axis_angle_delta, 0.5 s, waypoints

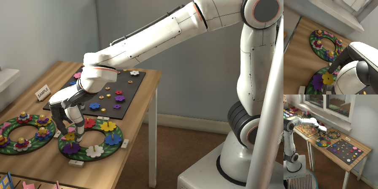R 449 391 66, 1 0 -100, 98 20 1, 21, tips 21 36 177, 22 94 178, 9 62 99, -14 58 88, -30 56 80. Base. Camera -297 754 683, 64 -57 -52, -67 -74 -2

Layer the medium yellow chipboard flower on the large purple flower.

position: -0.6 0.8 -0.9; rotation: 0.04 0.71 -0.70 0.1; gripper: 0.6; thumb: 0.0 0.4 -0.1; index: 0.0 -0.4 -0.1; middle: 0.0 0.0 0.0; ring: 0.0 0.0 0.0; little: 0.0 0.0 0.0
base: 0.0 0.0 0.0
